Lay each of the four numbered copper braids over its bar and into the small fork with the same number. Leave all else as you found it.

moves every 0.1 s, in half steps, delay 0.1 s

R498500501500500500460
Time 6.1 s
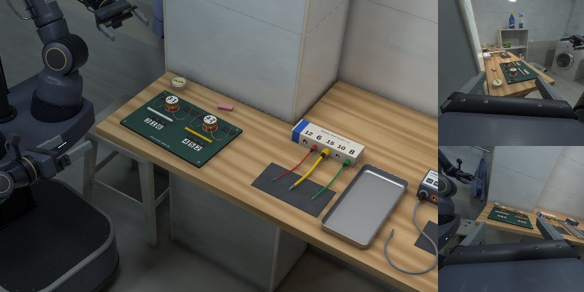C541 R423767560563507578574463444110e338712551 L444770693558507419419512442110e361712711

R504500510499500503460
R511500526498502504460
R521502550495502508500
R532502572492502514460
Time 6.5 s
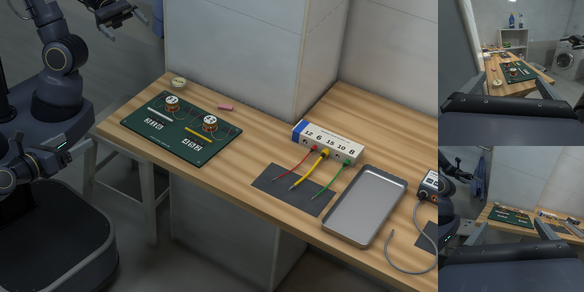C541 R425767564563509577574465443093e338712552 L444770693558507419419512442110e361712711

R538504582492502517460
R538506585493504519460
R539506586493504519460
R537504587492504517471
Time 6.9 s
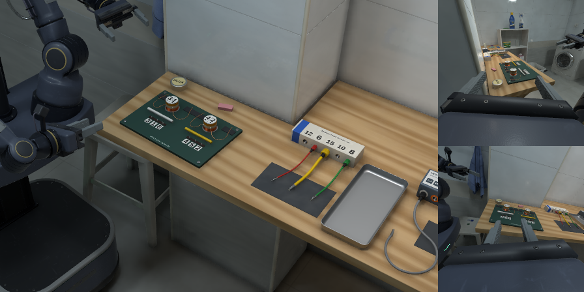C541 R435768585562523575578472444028e339707560 L444770693559507419419512442110e361712711

R538506585492504517500
R539506586490504518500
R540508584490504518500
R538508585492504517500
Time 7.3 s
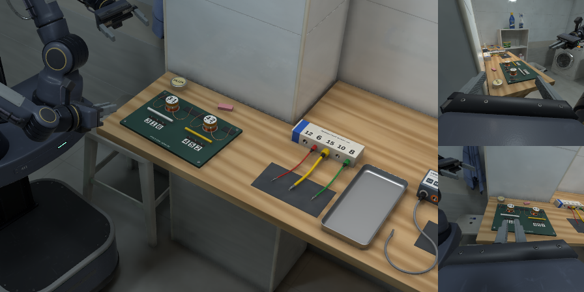C541 R442770601560535572580478444013e342705565 L444770693559507419419512442110e361712711

R538512582493504519500
R540512584491504520500
R540514584491504520500
R540516584491504520500
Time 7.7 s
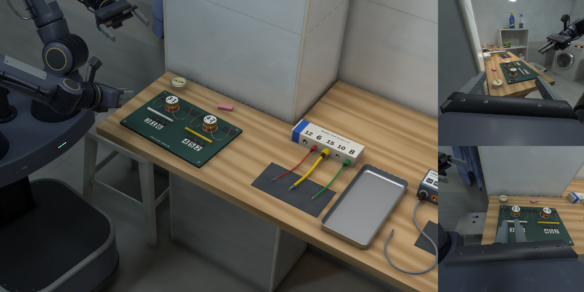C541 R452773622555550567581487443013e353704574 L444770693559507419419512442110e361712711

R537520580491504520500
R536524579489504521500
R535530572489504521500 L497498499
R532536560491504520500
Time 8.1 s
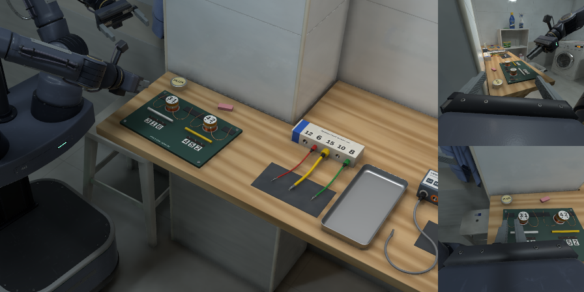C541 R460777638549561562581494442013e362705584 L444770693559507419419512442110e361712711

R523534542493504516500
R513526525495504510500
R505514511
R501504502498500501500
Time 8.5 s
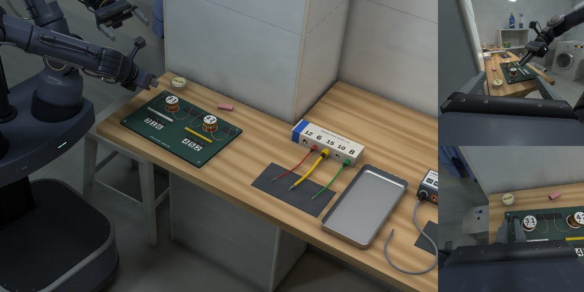C541 R465784646544569557580500439013e371708597 L444770693559507419419512442110e361712711

R499500498
hold
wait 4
R496496498
hold
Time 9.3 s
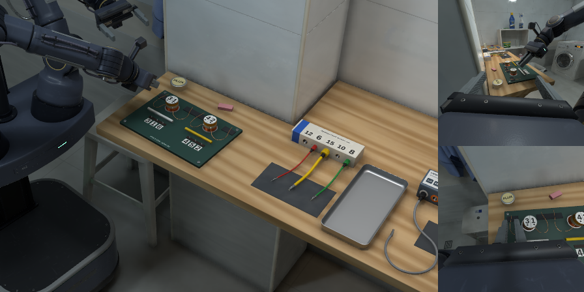C541 R465784646543570557580500440013e371708597 L444770693559507419419512442110e361712711

hold
R500502500
R505510509
R513520518
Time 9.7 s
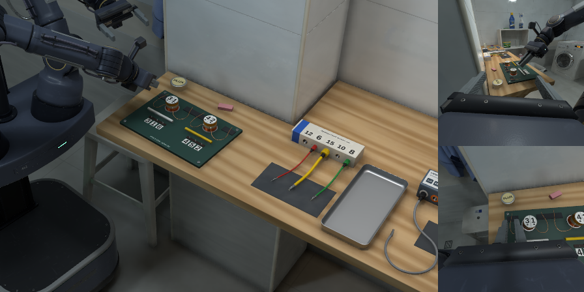C541 R465785646544570557580500440013e372708597 L444770693558507419419512442110e361712711

R524532528
R530542533500502500500
R527544533
R522540529
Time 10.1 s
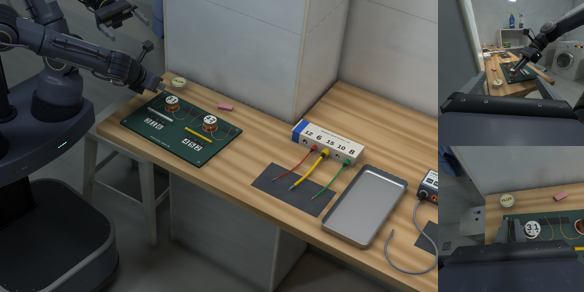C541 R470791652543570557580500439013e378712601 L444770693559507419419512442110e361712711

R517532520502500499500
R512526512
R506518506
R500512504
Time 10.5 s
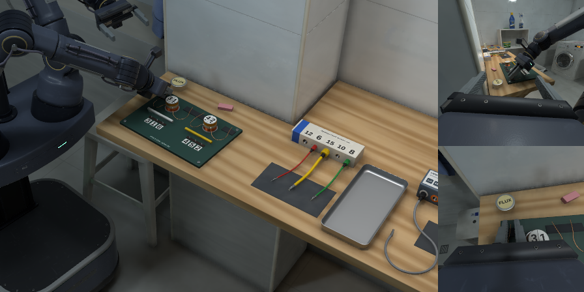C541 R474800657544570557579500439013e385718603 L444770693559507419419512442110e361712711

hold
hold
R499498498500500500497
R500498500500500500496
hold
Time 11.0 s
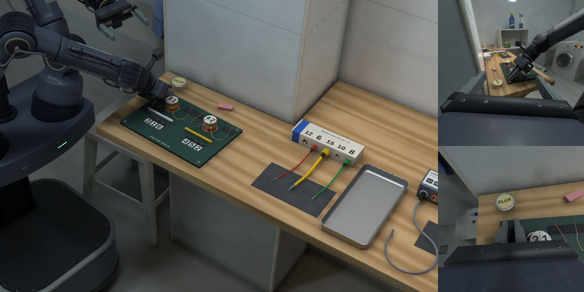C541 R474801657544570557579500439013e386718603 L444770693558507419419512442110e361712711

hold
R497498499500500500497
hold
R499500498500500500497
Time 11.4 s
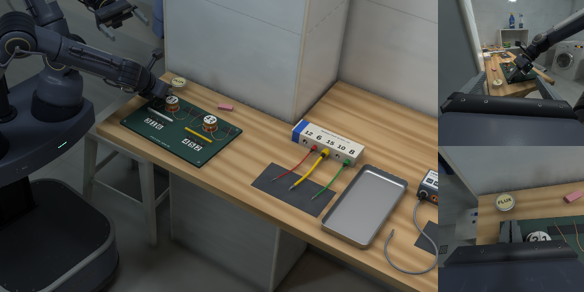C541 R474801658544570557579500439002e386718604 L444770693558507419419512442110e361712711

R499500498
hold
hold
R496482498
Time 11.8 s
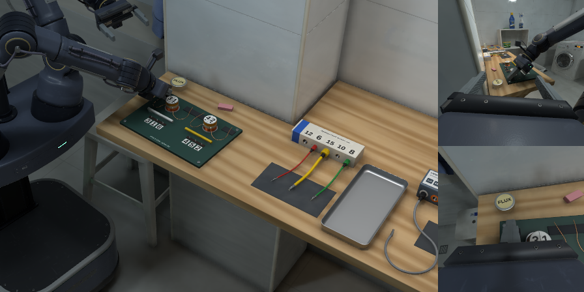C541 R474801658543570557579500439000e386718603 L444770693558507419419512442110e361712711

R495462496
R492438486502498499500
R489424474502496499500e463470497
R481424458e457468487
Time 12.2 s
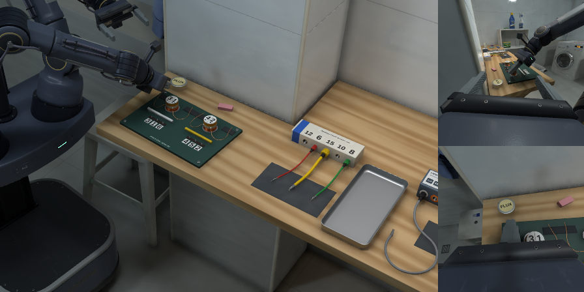C541 R473789654543569558580500440000e380713603 L444770693558507419419512442110e361712711

R472434447502496499500
R466450429502496499500
R463468420500496500500
R460492419500496500500
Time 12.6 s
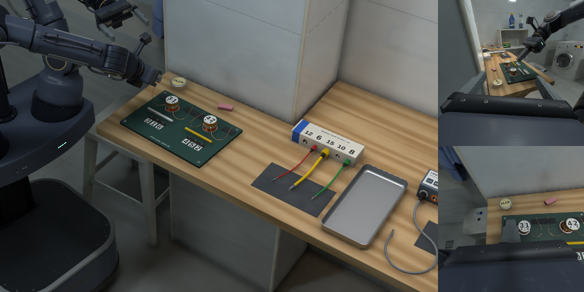C541 R467778642542568560582500442000e372708597 L444770693558507419419512442110e361712711

R459514422502494499500
R463536429
R469554437502496499500
R476562456
